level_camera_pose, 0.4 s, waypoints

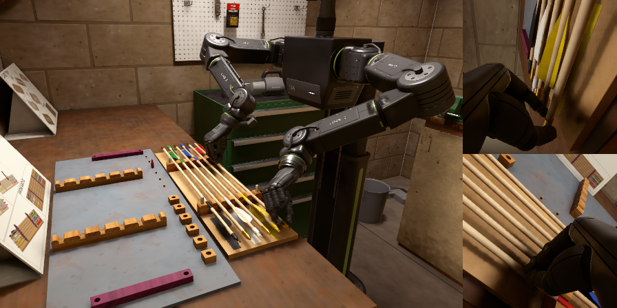R -44 397 967, 0 100 0, -90 -1 -43, 0, tips 13 35 104, 19 40 105, 5 35 102, -9 36 47, -18 35 43. L 118 402 634, 19 76 -62, 89 12 43, 6, tips 11 -25 105, 14 -49 105, 6 -37 57, -8 -35 51, -18 -33 47. Base. Camera 445, 0 36 93, 100 -1 0
R489599492500600500410499457000t500500500i500500500m500500500r500500500l500500500 L530601409519576438589512543006t500500500i500500500m500500500r500500500l500500500 B500500500

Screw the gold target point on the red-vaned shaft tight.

R489603492500600500410500457000t502519492i497491496m499496499l500499501 L530596408522579443589508545025t501512500i499484500m500500502r500501503l500501502
